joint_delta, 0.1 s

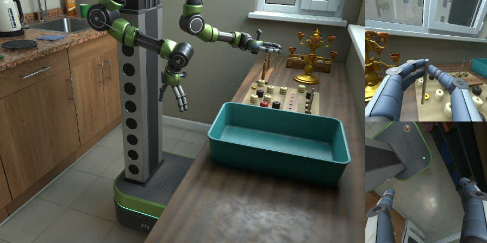R joints -5 -44 120 20 -108 31, 117 -183 804, 5 -1 -100, 90 -44 4, 126, tips 0 -75 146, 12 74 147, -12 74 147. L joints 47 -10 88 87 -101 -12, 483 318 959, 97 -24 -1, -24 -97 0, 3, tips 0 11 144, 12 -9 146, -12 -9 146. Torso joints 703. Base. Camera 599 -1356 1376, -30 83 -46, 93 36 3

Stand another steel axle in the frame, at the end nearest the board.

R498500500500500502500 L620528448467399468497t500491496i500507497m500507498
